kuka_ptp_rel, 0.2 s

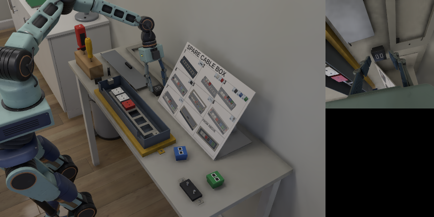R joints -46 73 -59 80 43 58 75, 605 37 48, 1 -34 -94, 100 4 0, 66. Torso joints 385. Base. Camera -25 -1100 974, 39 67 -64, 87 -50 0

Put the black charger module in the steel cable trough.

PTP_REL {A1 -0.02, A2 0.02, A3 -0.04, A4 -0.07, A5 -0.05, A6 0.06, A7 0.06}
GRIP(25.9)
